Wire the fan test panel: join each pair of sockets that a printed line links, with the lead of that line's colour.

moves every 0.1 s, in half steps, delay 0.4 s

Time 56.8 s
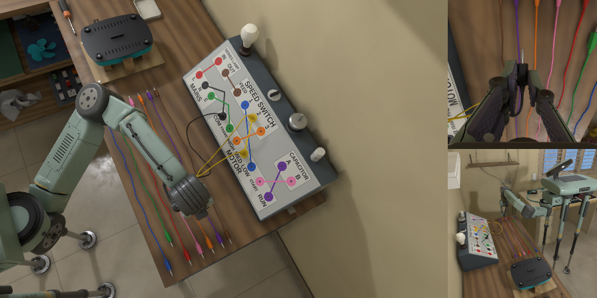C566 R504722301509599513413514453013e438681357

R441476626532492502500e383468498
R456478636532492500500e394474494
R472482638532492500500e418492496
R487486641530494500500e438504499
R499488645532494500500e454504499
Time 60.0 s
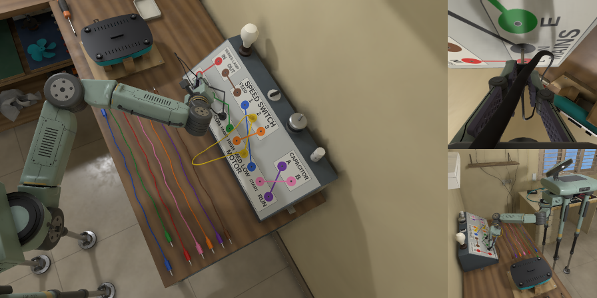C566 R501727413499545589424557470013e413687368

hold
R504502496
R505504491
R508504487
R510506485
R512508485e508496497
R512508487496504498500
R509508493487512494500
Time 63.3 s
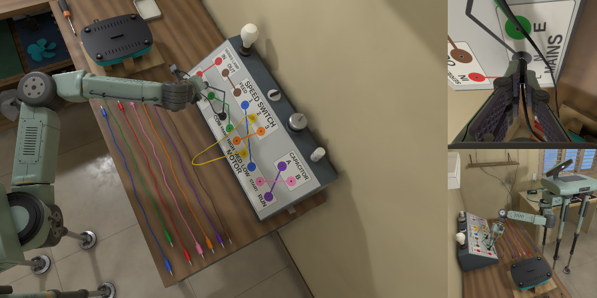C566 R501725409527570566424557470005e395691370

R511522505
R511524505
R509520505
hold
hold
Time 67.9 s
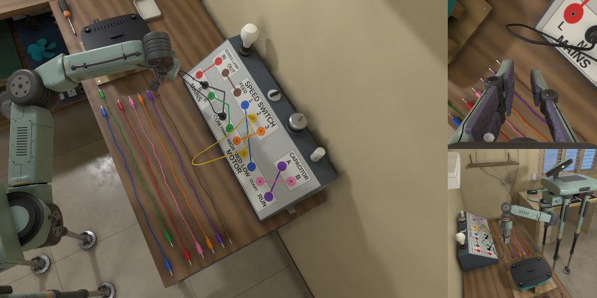C566 R474716408500594534595511472021e390687368

R473520511495442493500e496502500
R475530511495452495500e494512503
R477544511498470496500
R479554510500482498500
R487556505
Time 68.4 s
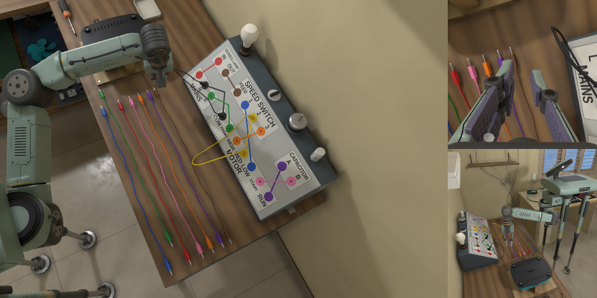C566 R466720411492596525596501527021e389685368

R496542500
R498522500
R500504500
hold
hold
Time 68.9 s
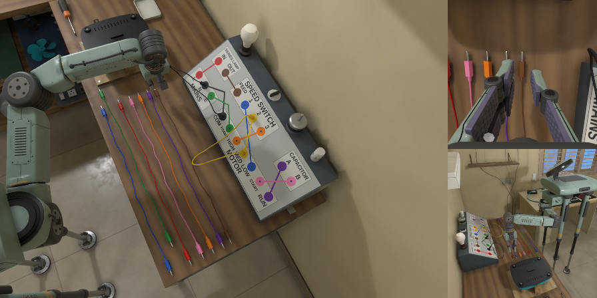C566 R462733413489597522589500546021e386691369

R502518498
R504534498500502500500e496510502
R504544498
R502540498
R500536498
R500528500
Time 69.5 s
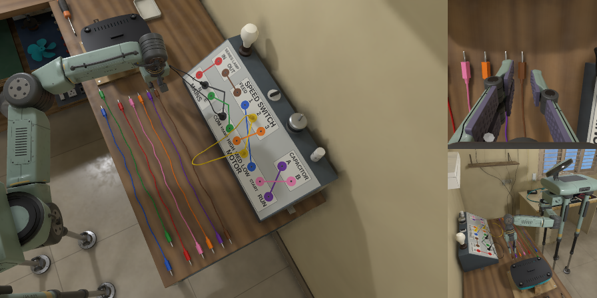C566 R462735413489597522589500546021e385693369

R500524500
R500518500
R500510500
hold
R500504500498500500488
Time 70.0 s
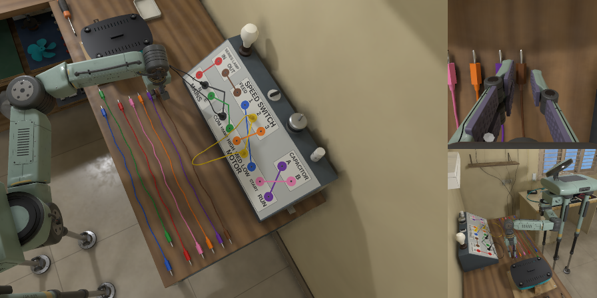C566 R462746413489597522589500545021e384698370

hold
R502502500500500500500
R502502500
hold
hold
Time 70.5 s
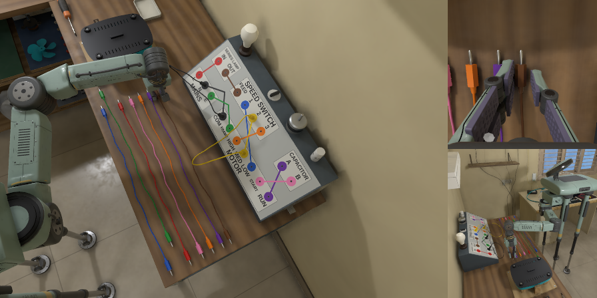C566 R462748413489597521589500545019e384699371

R500502500500500500490
hold
hold
hold
hold
R500474498
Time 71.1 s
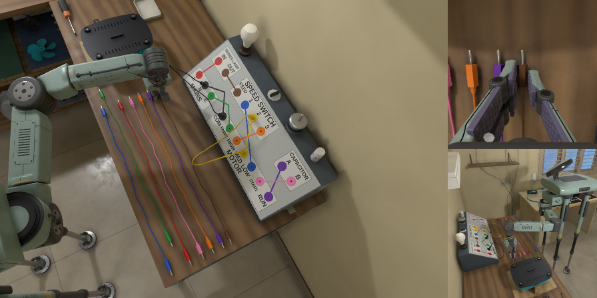C566 R462748413489597521589500545013e384699371

R502440496e507468495
R506406487e509446489
R511390475498500498500e512444487
R518384454490502485500e501456488
R526386437479504471500e491476491
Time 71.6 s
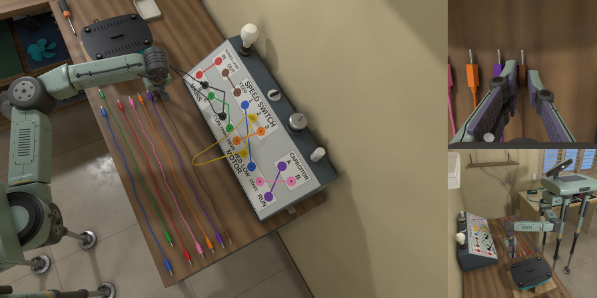C566 R462748413489597521589500545013e384699370

R537390428470504460500e489490495
R551396425465504454500e496502500
R576410438466506450500e519516508
R600418451464506445500e539526513
R620434470464506447500e561534515
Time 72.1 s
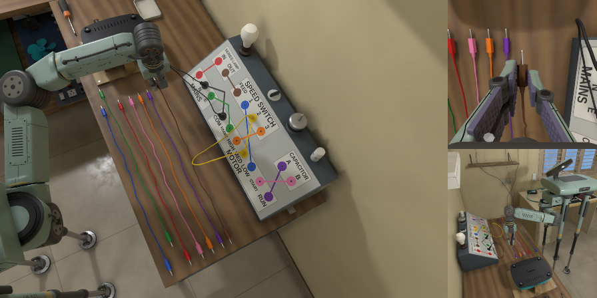C566 R465721405497598517589495545013e385687368

R631446485464506447500e571538514
R629458495466506446500e571550514
R621470502466504444500e557566511
R602490506466502444500
R581514512468502446500
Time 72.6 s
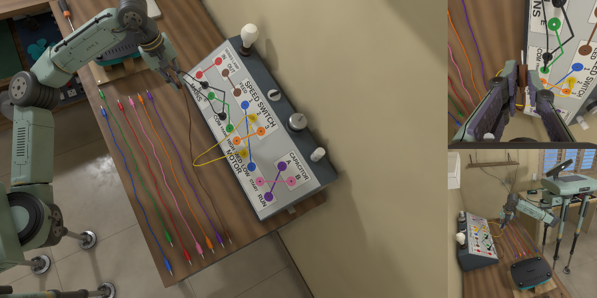C566 R487695389543589484583469546013e392690369

R560550517475502457500
R548580520483502472500
R540586521489500487500
R534574522e521538494
R528560521e515514496
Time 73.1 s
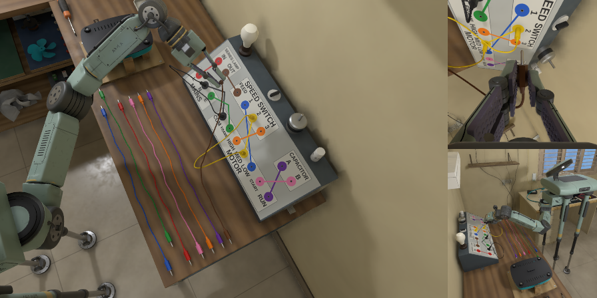C566 R516689389576551459565448555013e407708372

R520544514502500500500e515512496
R511526509e512510497
R504508504e500502498
hold
hold
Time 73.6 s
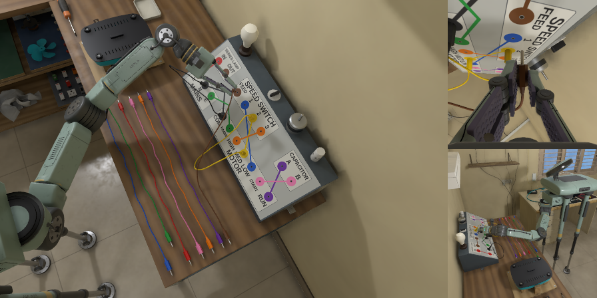C566 R526708394581536454558445559013e412724371

hold
R503508506
R505516511
R507516511
R505512509
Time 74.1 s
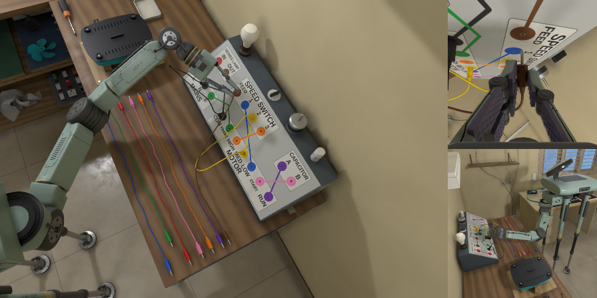C566 R528711395581537455558444559013e414725371

R503508506
R501508506
R502506504
R500504502
R500502502
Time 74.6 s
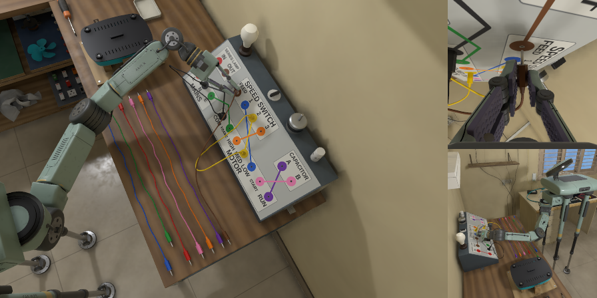C566 R529714397581537455558444559013e416725371

hold
hold
R498502504
R495504507
R493506511
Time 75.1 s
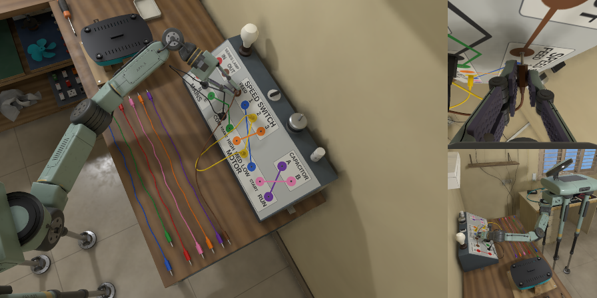C566 R529715398581537455558444559013e416726371

R490506515
R492508515
R495508511502496502500
R497508508511488511500
R499508506520480520500
R502506502523478525500
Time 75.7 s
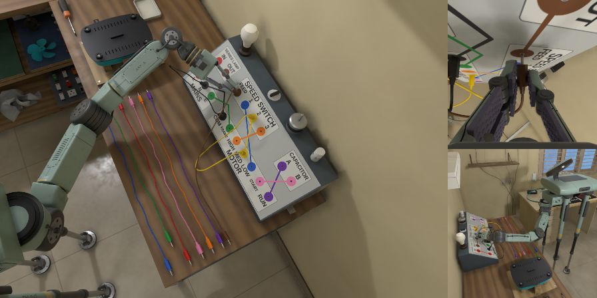C566 R528715400581536454558444559013e416726371

R502504500521478525510
R502504502514486516505
hold
R500500500
R498498498502498502500e492490501
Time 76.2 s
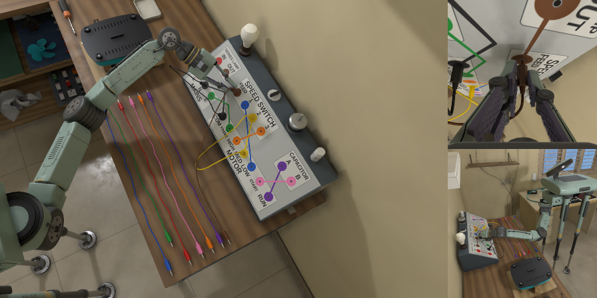C566 R527716401581549468558444559013e411723372

R495488493511490511500e481466504
R489478489518484518500
R491480491513488514500
R494488497
R498500502
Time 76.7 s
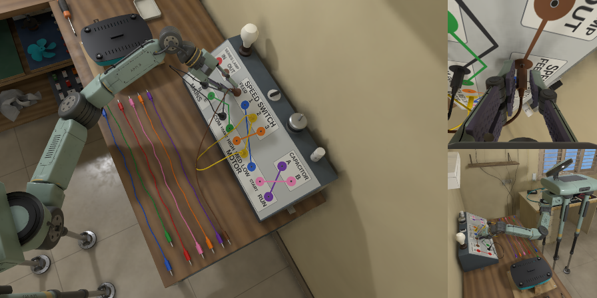C566 R527716401579557477558444559018e409719372

hold
R500500498500500500482
hold
hold
hold
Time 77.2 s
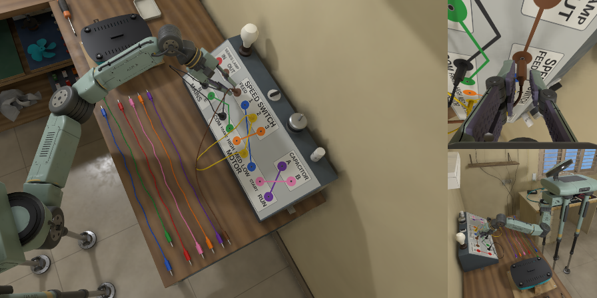C566 R525713400575565488558444559018e406712373

hold
hold
hold
hold
hold
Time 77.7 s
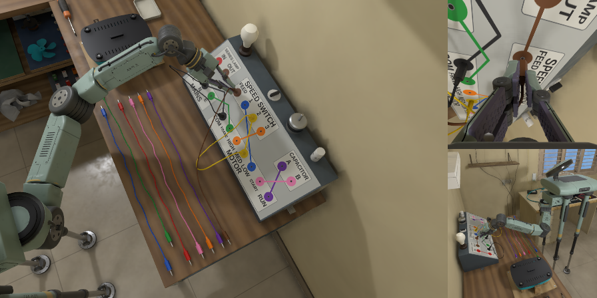C566 R525713399575565488558444559006e406712373

R504504502
R505510505
R507514505
R509518505
R509518505
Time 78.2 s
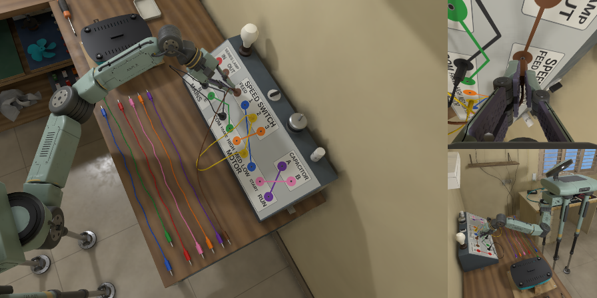C566 R525713399575565488558444559005e406712373

R511522505
R513524506
R513524506
hold
hold
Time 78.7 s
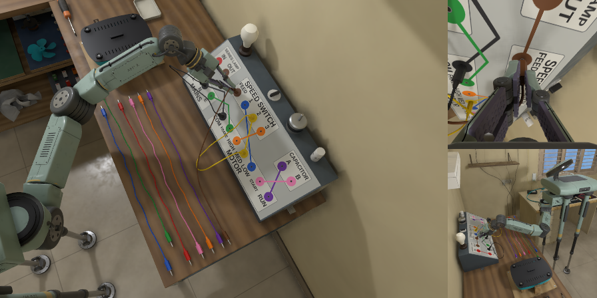C566 R526714400575564487558444559005e406713373

hold
R504512502
R500506500
R498502498
R498500498
R498498498
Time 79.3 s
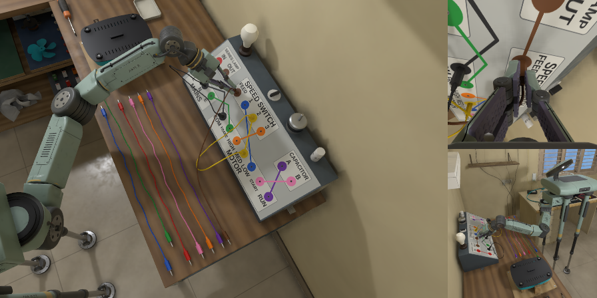C566 R527714400576564487558444559005e407714373

hold
hold
R498498500500500500512
hold
hold
hold
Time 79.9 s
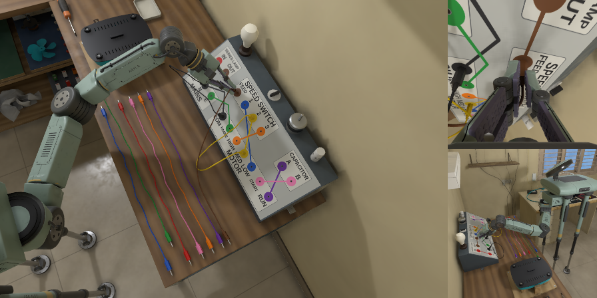C566 R526715400575565488558444559005e406713373

hold
hold
R490488501
R471470505
R451442502e466472500
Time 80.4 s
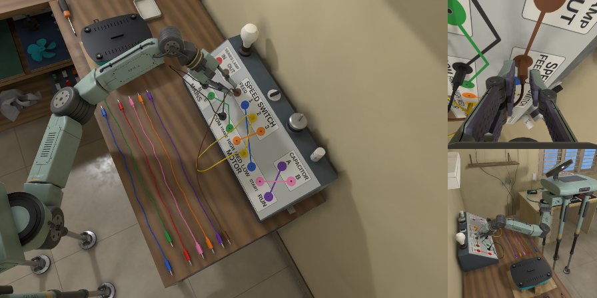C566 R526714400575565488558444559018e406713373

R440418495500500500503e464456500
R446418480510510501500e468458496
R464444464524524505500e486466496
R481472454536538506500e500472498
R492488451541544507500
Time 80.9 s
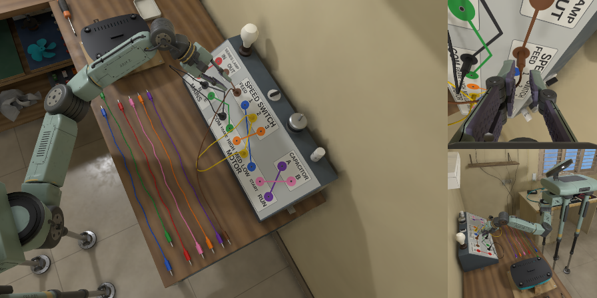C566 R519706400575565488558444560018e403710373

R492498447544548505500
R494504445542548505500
R495506441539550507500
R493506437538550506500e504486496
R494508431538552504500
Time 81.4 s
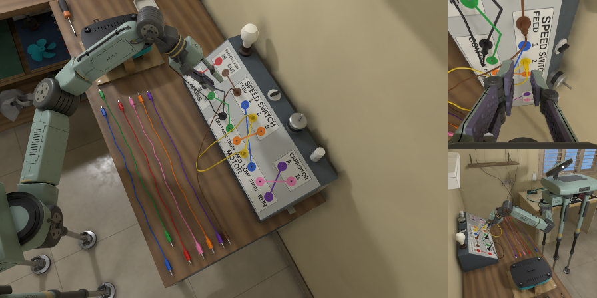C566 R512695390569571487572435524021e399702372

R492510429536552504500
R494510429534552506500
R497512425534556506500
R497514423532556504500e520492498
R497516423530554503500
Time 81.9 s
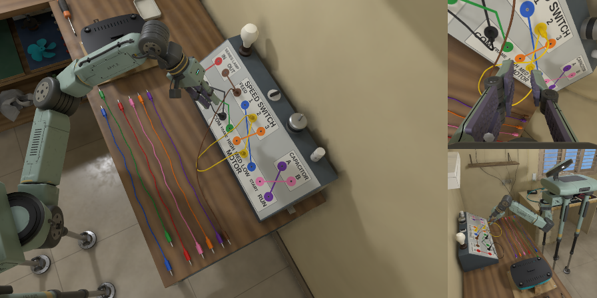C566 R510697373559579485572440466021e400700372

R501516424528556503500
R503516422528558505500
R505518422526558505500e539496494
R507520420524560503500e541494493
R513520425522558503500e545496491
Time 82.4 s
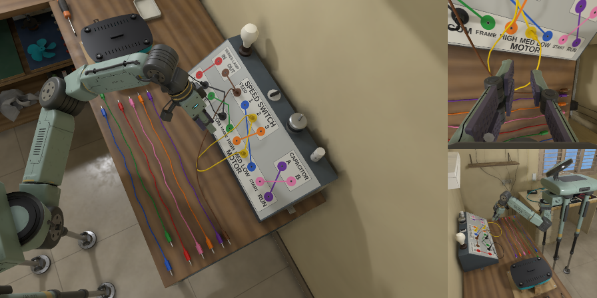C566 R509700353548586483545460420021e405698371

R515522425520560502500e556500488
R517524425520560502500e560500485
R521526424518562502500e565500481
R523526426516560502500e565502479
R525528424514562502500e567504476
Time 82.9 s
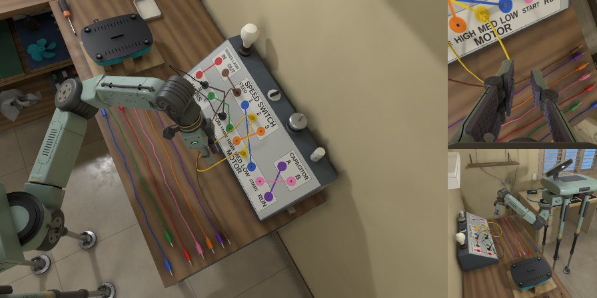C566 R511705332535592482496482402021e416697370

R527530425512562501500e560492473
R529532427510562501500e554482470
R531536427510562501500e560492467
R528538429508558499500e562510467
R526546431504546498500e558522469
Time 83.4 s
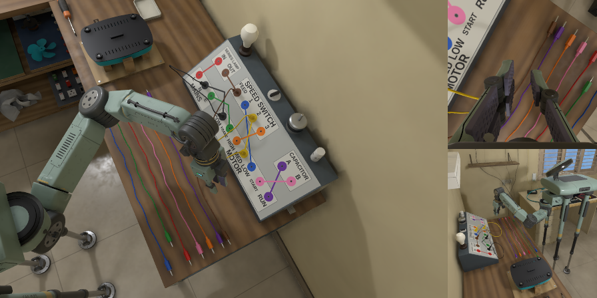C566 R517712312522595480443496418021e433698364

R523556438502526500500e545528475
R517562456e528526485
R511560473500502498500
R505542489
R500520496
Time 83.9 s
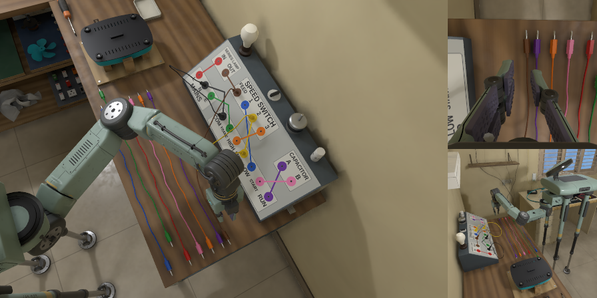C566 R524723293511597478411500455021e449698356

hold
hold
hold
hold
R508510485507496505500
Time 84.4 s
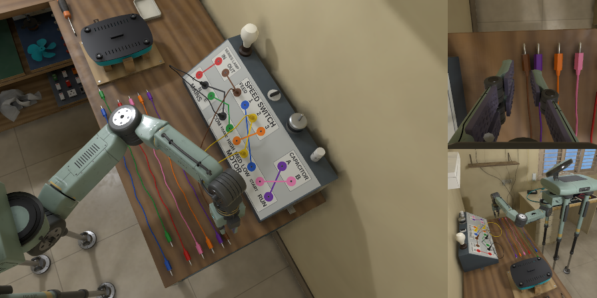C566 R526734288511597478410500457021e452704354

R516522468515492510500
R522530450523488513500
R524532446527488513500
R519536454523490511500e554478438
R513538471513492508500e533492460
R505538489506496503500
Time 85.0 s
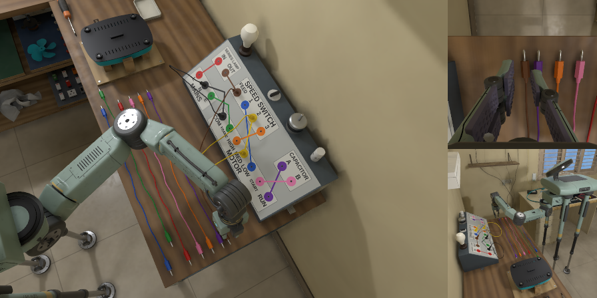C566 R528737284507599485411499454021e457702350

R498534502
R490518515
R485506526500500500500
R482500530
R480500530
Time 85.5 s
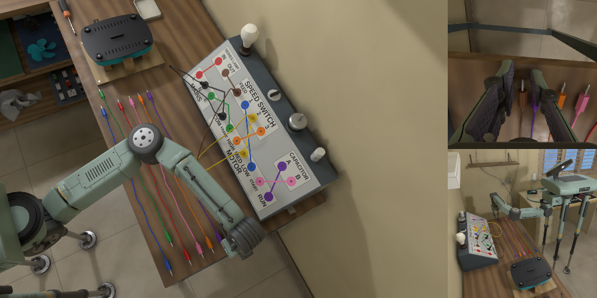C566 R532747275500600500415500447021e468699338

R483500528498500500500
R485500522494500497500e472502529
R490500517485500490500
R495498507476500485500
R498498504474500485500
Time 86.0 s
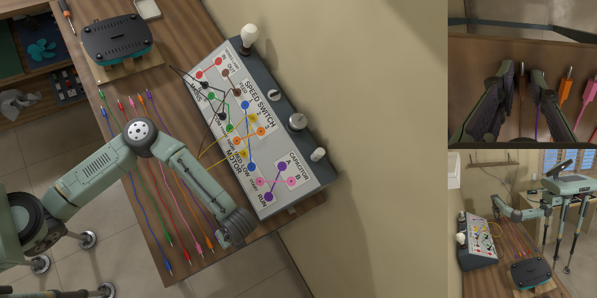C566 R528748282500600500415500447021e464701343

R500498502477500487500
R500500500489500493500
R500500500496500498500
hold
R500502500500500502487
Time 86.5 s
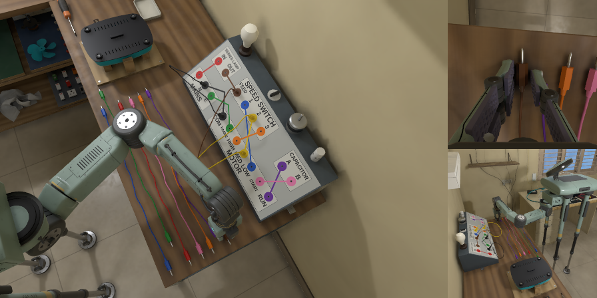C566 R526748285511598483415500447021e454707353

hold
R500502498500500500500
hold
hold
hold
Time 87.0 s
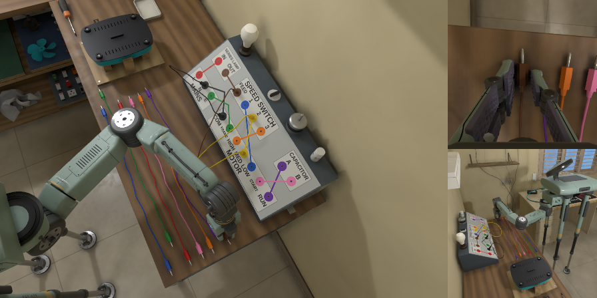C566 R526748285513597480415500447019e452710355

hold
hold
R498474504
R494446513e494468501
R484424534e477458511
R469420555504500498500
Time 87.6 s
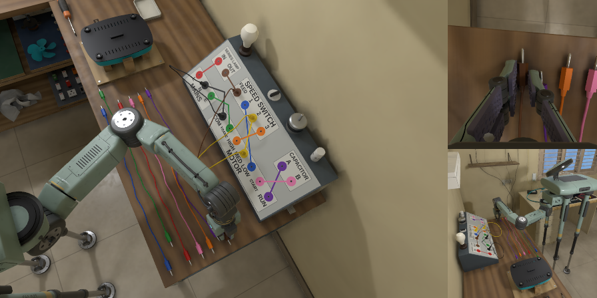C566 R526748285513597480415500447013e452710355

R458420580513504495500
R451424595523508493500e436454529
R448434599529508491500e420436527
R445436604533508490500e405418521
R447438611535510490500e403432517
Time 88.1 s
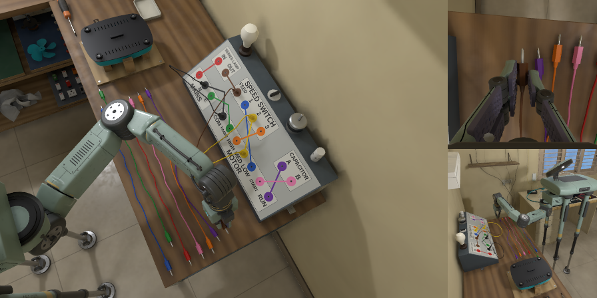C566 R521732294514597482415502448013e447703358

R450440613535510490500e412456514
R458444616535510490500e420472511
R464446619537510492500e425478507
R474448620537510492500e433482504
R483450625539510491500e437486503
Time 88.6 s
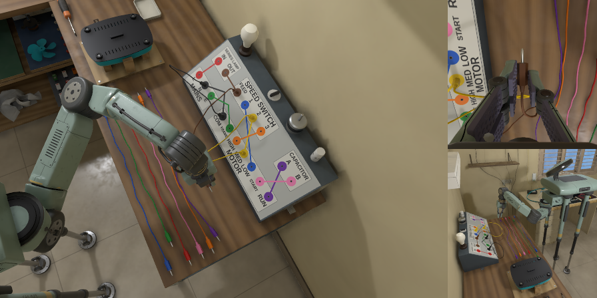C566 R509716318522597504412522457013e425687364

R493456626541508491500e445492502
R501458629543508493500e454492499
R509460632543508493500e467508504
R515462629543508493500
R519466631547508493500
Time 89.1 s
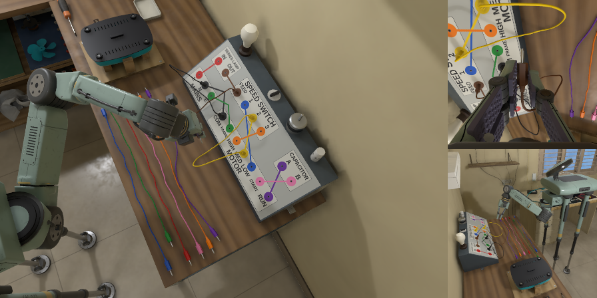C566 R500700353533587536412542478013e406681366

R523468632553508494500
R522476621557508495500e471510503
R523484613561508495500e473512503
R521500595563506495500
R522522571559504495500
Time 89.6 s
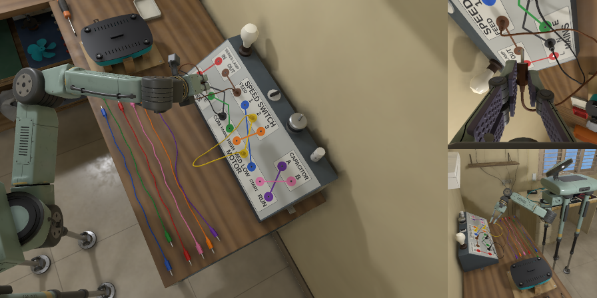C566 R503690388540565564413550503013e397682367

R527554547543504497500
R532580532527502497500
R534584518512502497500
R533572512
R527556509500500500500e528524505
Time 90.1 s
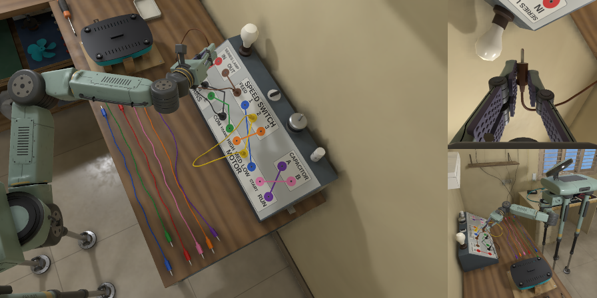C566 R508689413545524586416543532013e391687368

R521544509
R514524504
hold
hold
hold
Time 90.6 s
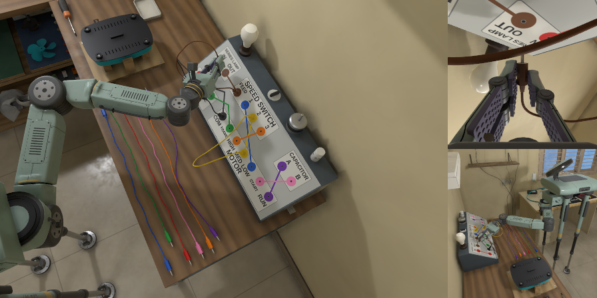C566 R516708418546516588416541536013e397698372

R502510498
R506520497
R506520497
R506514499
R504510498
R504510500
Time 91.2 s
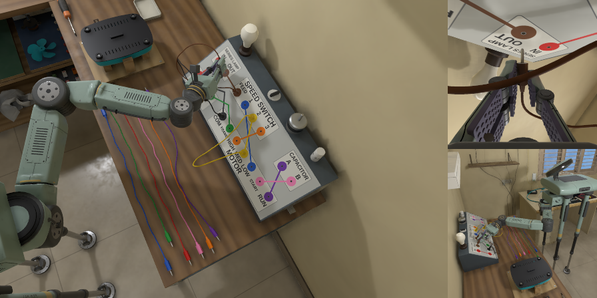C566 R517710418546516587416541536013e399700372

R502506500
R502504500
hold
hold
R500504496
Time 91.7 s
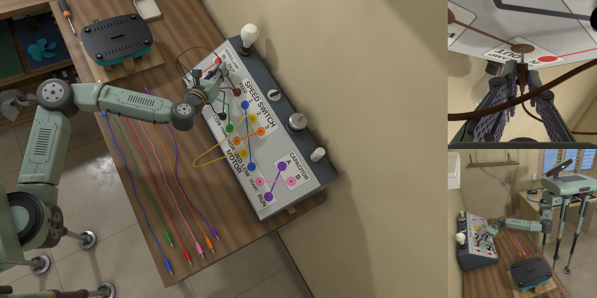C566 R519715418546516587416541536013e400702372

R499506492
R499510488
R499512488
R499512488
R501512490496502502500
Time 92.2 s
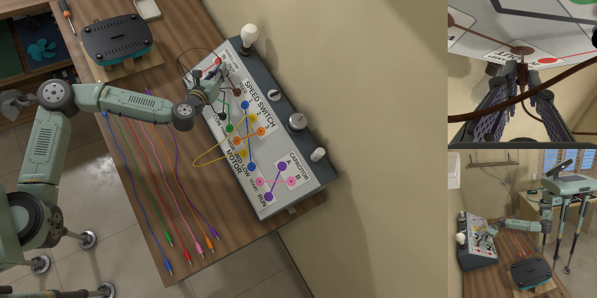C566 R519715418546516588416541536013e401703372

R501510494485506506500
R502506498472514513500
R500500502466516516500
R500498500468516514510
R500498500481510508505
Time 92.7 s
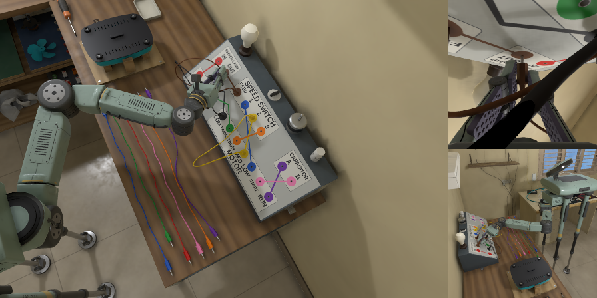C566 R518716415546516588416541536013e400704372

R498496500492504503500
R492488499485506506500
R488480499477512509500
R490482499481510506500
R496490500
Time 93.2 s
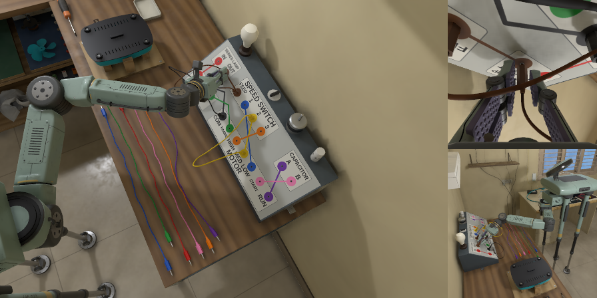C566 R518717415552541575416540536018e396698371

hold
hold
R500500500500500500482
hold
hold
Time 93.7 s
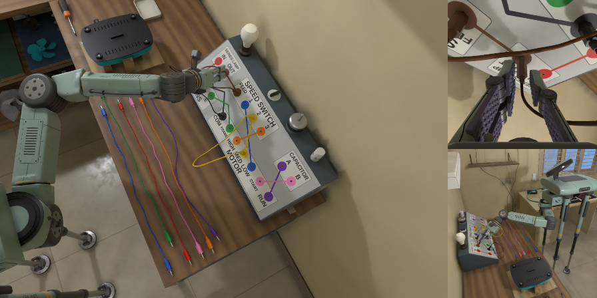C566 R516714414554553565416541536018e394695371

hold
hold
hold
hold
hold
